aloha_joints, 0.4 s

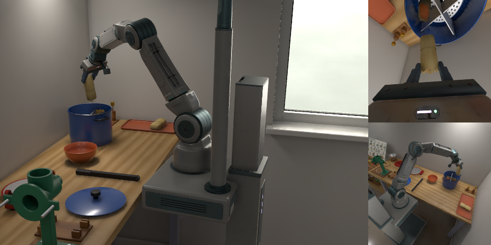R joints 7 31 -29 82 25 33 -24, 674 -324 1140, 54 -32 -78, 39 92 -11, 45. Torso joints 537. Base. Camera -390 1454 1590, 30 -90 -31, -95 -32 1
[0.130, 0.543, -0.514, 1.436, 0.428, 0.569, -0.413, 0.40, 0.537, 0.000, 0.000, 0.000]

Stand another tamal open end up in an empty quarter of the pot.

[0.005, 0.572, -0.608, 1.481, 0.448, 0.466, -0.151, 0.32, 0.537, 0.000, 0.000, 0.000]
